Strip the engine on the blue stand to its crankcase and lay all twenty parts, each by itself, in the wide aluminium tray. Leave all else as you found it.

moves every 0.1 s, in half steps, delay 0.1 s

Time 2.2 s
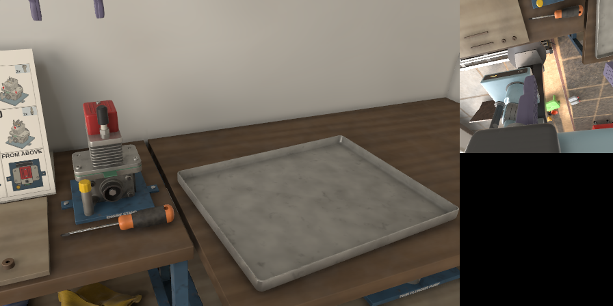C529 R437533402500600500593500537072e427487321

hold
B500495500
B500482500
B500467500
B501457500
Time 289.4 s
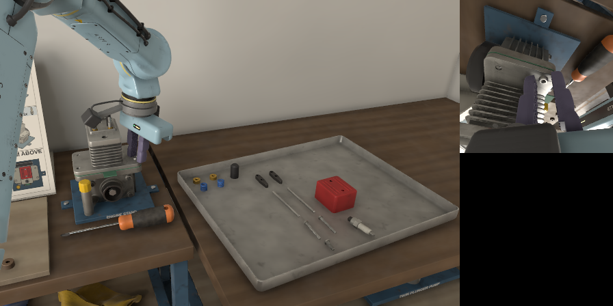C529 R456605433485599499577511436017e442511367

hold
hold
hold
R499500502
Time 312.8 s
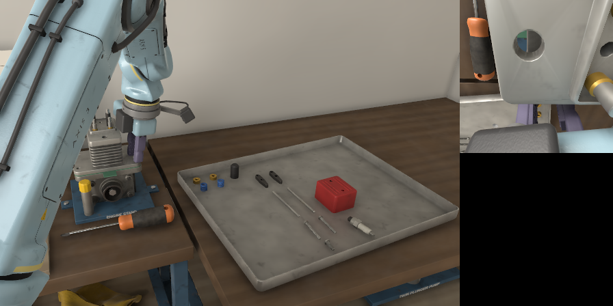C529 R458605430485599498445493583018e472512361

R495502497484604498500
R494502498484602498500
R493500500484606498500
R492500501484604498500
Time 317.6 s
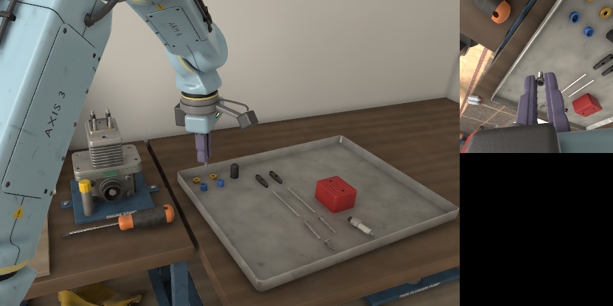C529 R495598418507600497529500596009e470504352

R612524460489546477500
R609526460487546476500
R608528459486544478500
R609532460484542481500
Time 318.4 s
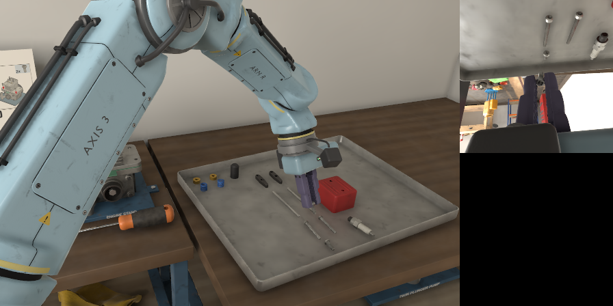C529 R542611400524591466581501558009e482520365

R576544476489524492500
R546542491492514494500
R519536501497506498500
R501526508
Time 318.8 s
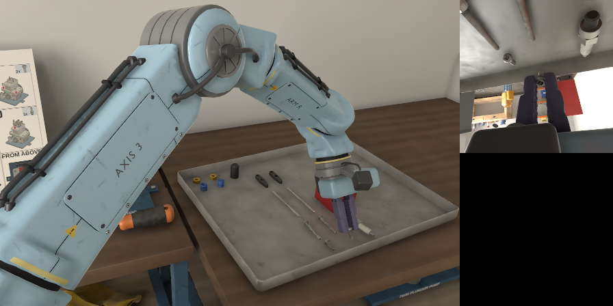C529 R556620396523587456589500546009e491534371

R498520506
R495512507500500500500
R495510507
hold
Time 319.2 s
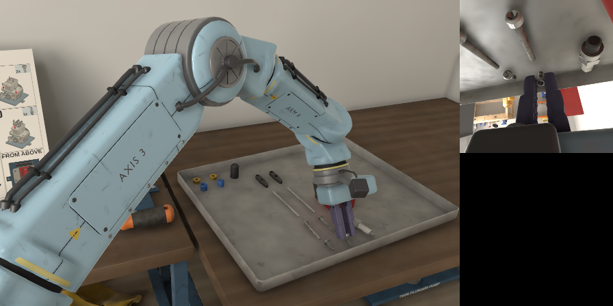C529 R556624398522587455589500545009e492538373

R498504503
hold
hold
R500500500500500500500
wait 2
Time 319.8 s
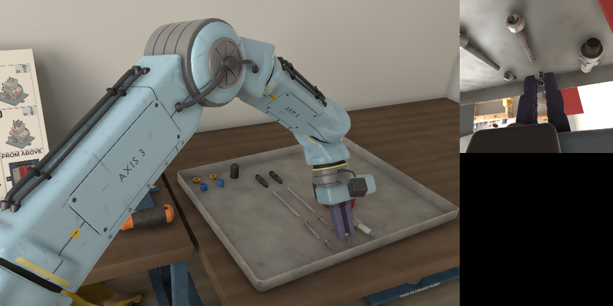C529 R556624398523586455589500545009e492538373

hold
R500500500500500500510
R500500500500500500507
hold
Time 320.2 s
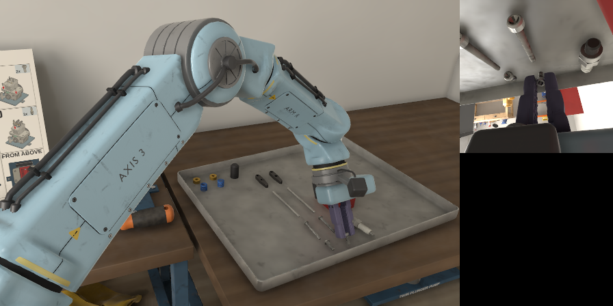C529 R556624398523586455589500545012e492538373

hold
hold
hold
hold
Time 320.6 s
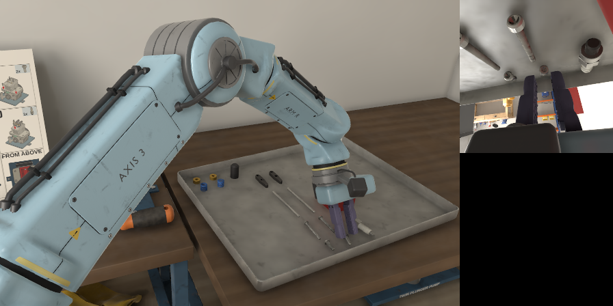C529 R556624398523586455589500545017e492538373

hold
hold
R497490500502500501500
R492476501
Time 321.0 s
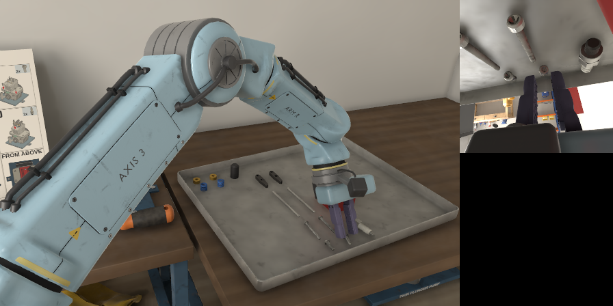C529 R556623398523586455589500545017e492537373

R475460504505500503500
R454448509509500504500
R428440515513502506500
R405440523516502509540
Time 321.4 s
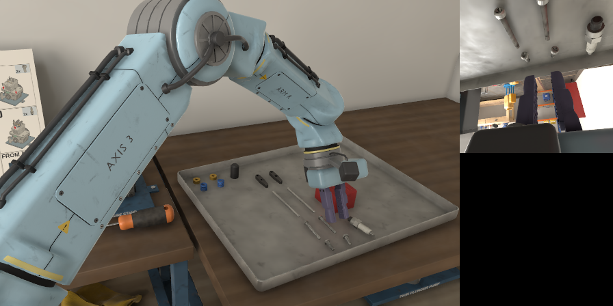C529 R546612400520590461590500544017e486526369

R394442525520502509540
R391446526524502512540
R388448526525502513540
R387452528525504513500
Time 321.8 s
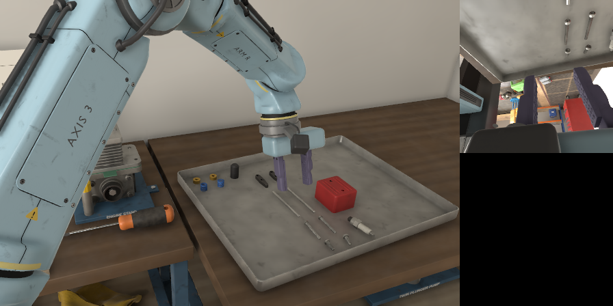C529 R522600406512596476590500543055e474511360

R386452529525504513500
R383454530527502514500
R383458530528502513500
R383458530530504514500
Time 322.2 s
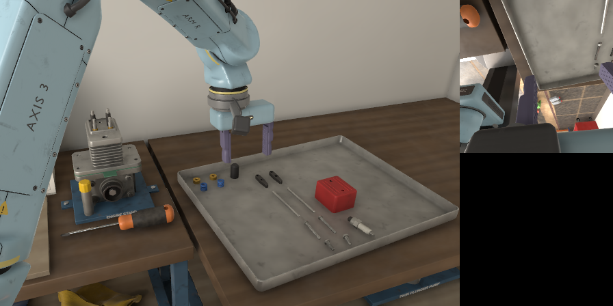C529 R500592411503600493591500542068e467503352

R386460529528504513500
R383462530528502513500
R379466532528502513500
R382470531525502513500
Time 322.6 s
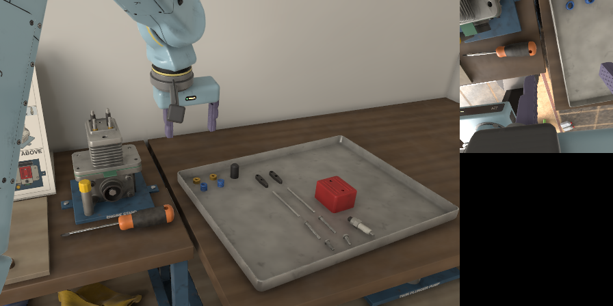C529 R475583417494599514592499540068e458495342

R382476531524502512500
R379482532523502509500
R386496532521502508500
R398512530517502507500
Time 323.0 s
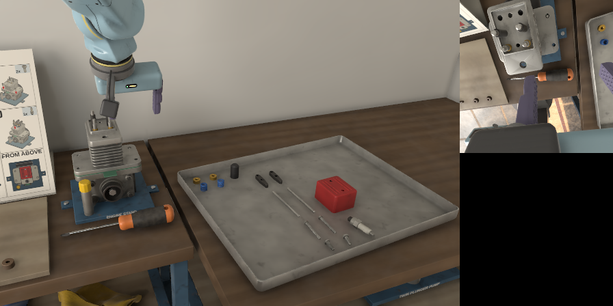C529 R449578424487594532593500538068e450491336

R431532525511500505500
R460548518509500504500
R485556514
R494556508
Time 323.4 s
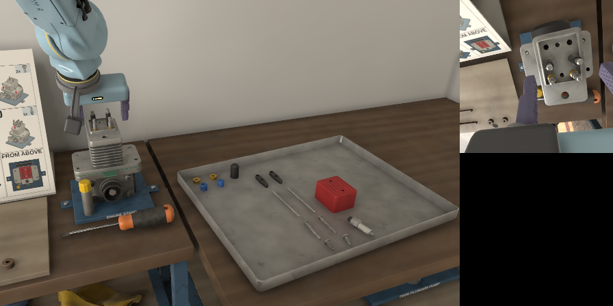C529 R435588429484591539593500537068e446494342

R498544506
R500530503
R505514503
R508504503500500500460
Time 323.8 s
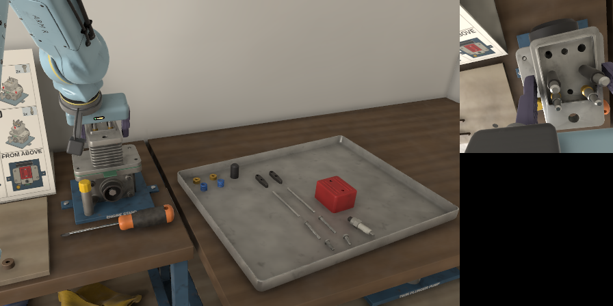C529 R435595430484591539593500537068e447496346

R506500502500500500460
R502500501500500500460
R502500501500500500460
R502500501500500500490
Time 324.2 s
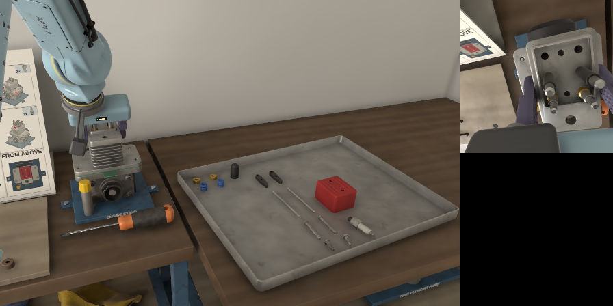C529 R436595430484590539593500538058e448496347

R502500501500500500490
R502500501500500500490
hold
hold
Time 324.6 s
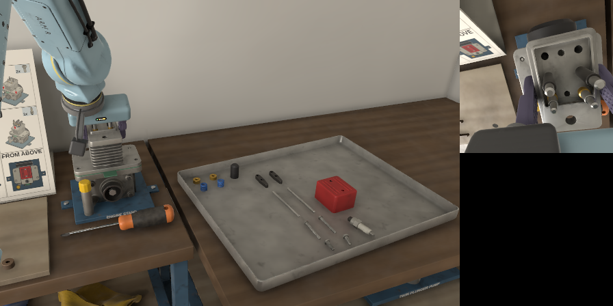C529 R436595430484590540593500537058e448496347

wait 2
R502490501
R503478500
R503462500500500500500
R500454500
R500454500
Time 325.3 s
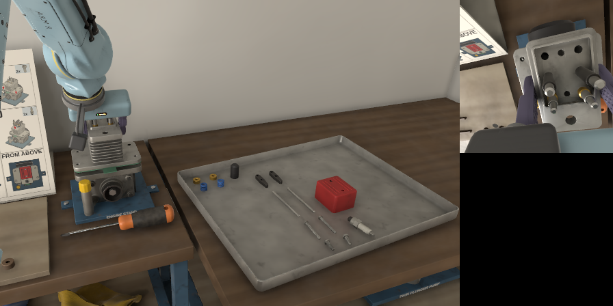C529 R436591430483591539593501537058e448496345

R504450498
R512450496495500497500
R523456495487500494500
R553468491478498489500
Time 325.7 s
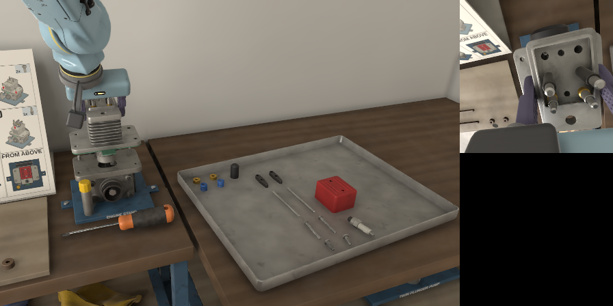C529 R437582430484592537593501537058e446493340

R582478485467496484500
R600492483457496481500
R602504481452496478500
R602514481450498477500
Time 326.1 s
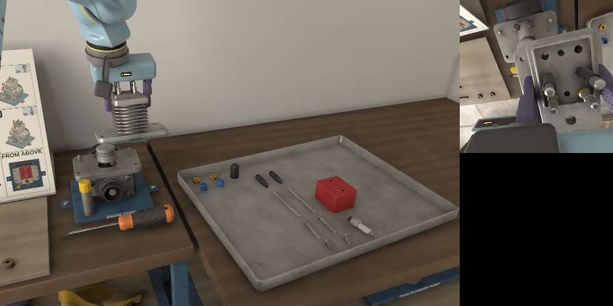C529 R452577427494599514592501539058e448495345

R594518481450498477500
R589524482449496478500
R589528482447496477500
R585532484449496476500
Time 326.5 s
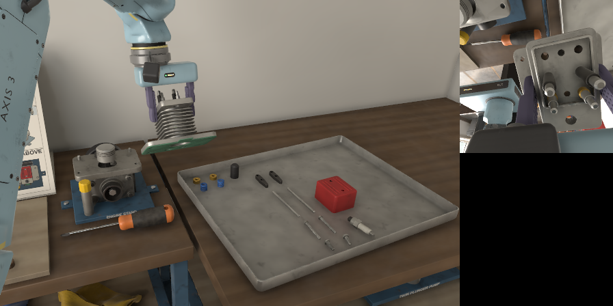C529 R473581423510597476591500540058e452505359

R585536484447496475500
R579544485449496476500
R576554486450496474500
R568566487451496475500
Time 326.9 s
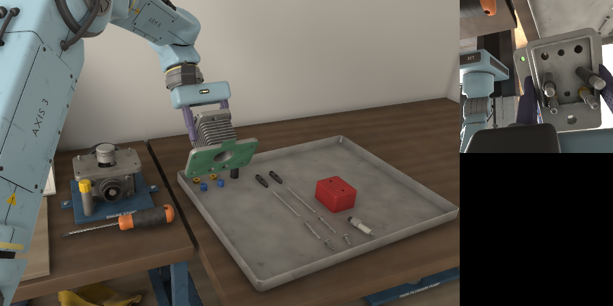C529 R493591419528575440590500543058e454526379

R556576491455496478500
R539578491462498481500
R520572497473498486500
R507558497484498491500
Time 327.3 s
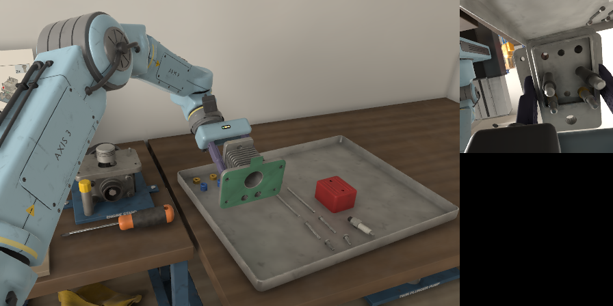C529 R503605418538551423590500544058e455543389

R503542500
R501522498
R500510500
R500502500
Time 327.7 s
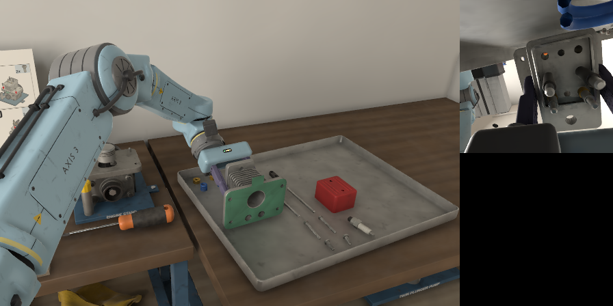C529 R504615417540545420589501545058e455552393

R500500500
R500498500498500496500
R498496499
hold
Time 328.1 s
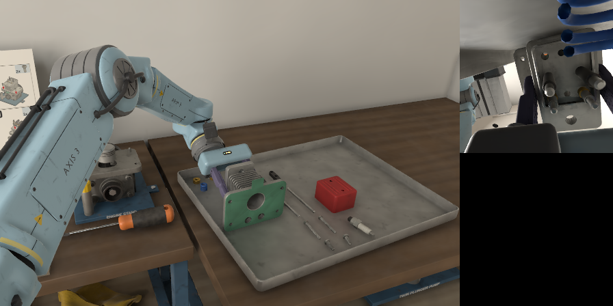C529 R504616417540545420589500545058e455553393

hold
hold
R500500500500500500510
R500500500501500498509
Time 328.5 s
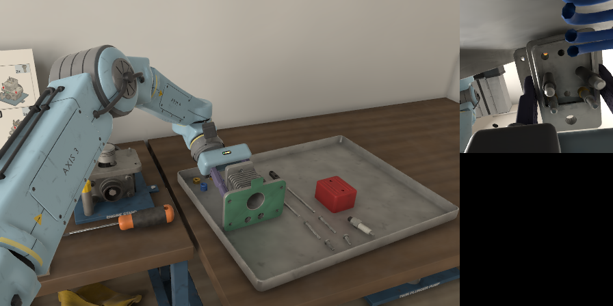C529 R504616417540544420589500545058e455553393

hold
R500500500498500499500
hold
hold
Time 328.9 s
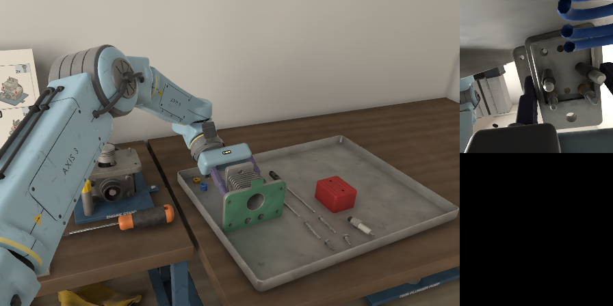C529 R504616417540544420589500545067e455553393

R497490498
R495476497
R497452498
R498434499502500501500
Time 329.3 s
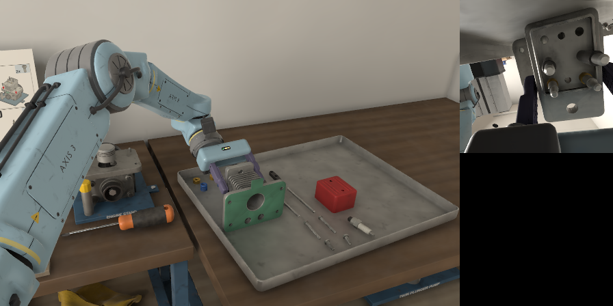C529 R504610417540544420589500545067e454549392

R502432497505500503500
R510444490511500505468
R526468474524500512500
R539486459534500517500
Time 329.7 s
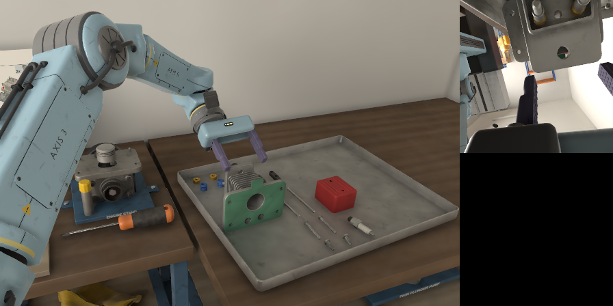C529 R506599414538553425589500545057e455536386

R540506457534500517500
R532520466525500513500
R517524480514500508500
R508520489
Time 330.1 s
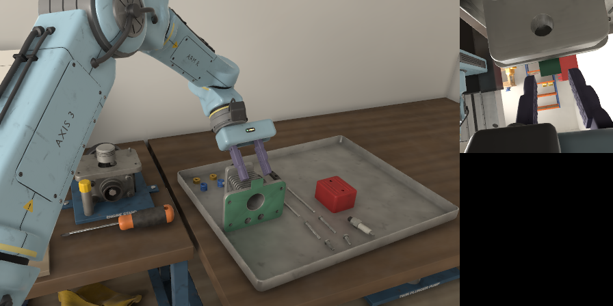C529 R513601407532570436589500545035e462526378

R501510496
hold
hold
hold
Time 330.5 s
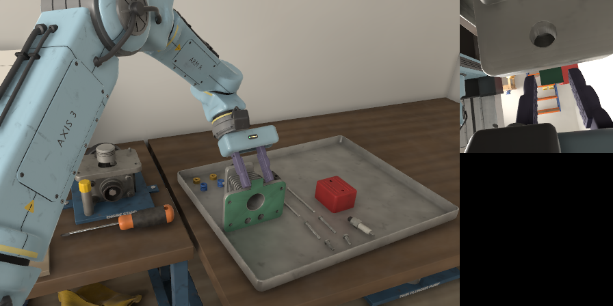C529 R513603406532571437589500545035e464525376

R505500503
R511500505500502500486
hold
hold
hold
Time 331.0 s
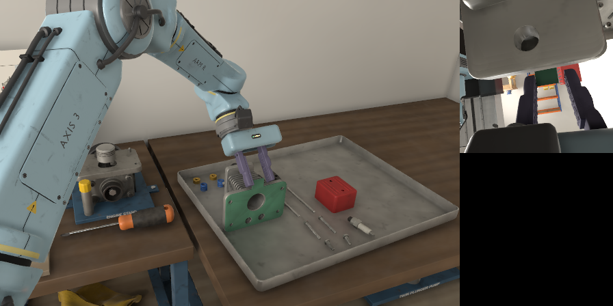C529 R515603407531571437590500544025e465526377

R500500500500498500494
hold
R500500500502500501500
R506502492509500504500
